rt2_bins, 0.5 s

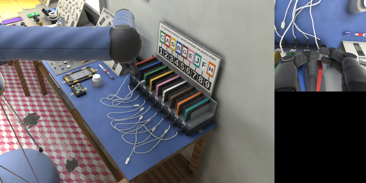R 787 -237 111, 19 6 -98, 0 100 7, 0, tips 0 -13 158, 15 5 160, -15 13 162. Base. Camera 107 -1206 1001, 45 60 -66, 81 -59 1

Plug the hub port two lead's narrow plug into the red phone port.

0 128 128 128 129 128 129 255 128 128 128 128 127 127 128 128 128 128 128 128
